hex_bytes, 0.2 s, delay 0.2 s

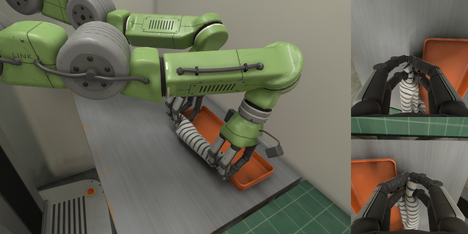R 144 393 319, -20 97 -11, -85 -23 -48, 0, tips 19 -5 147, 18 8 148, -18 7 145, -18 -10 145. L 42 390 499, -20 97 -11, 85 23 48, 0, tips 18 3 148, 18 -12 148, -18 -7 145, -18 9 145. Base. Camera 448, 5 61 79, 100 -7 0

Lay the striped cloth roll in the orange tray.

7FF6FF81F92680A801FFF8008008008008008008008008008008008008008FC8126DF807801FFF800800800800800800800800800800800800800800800
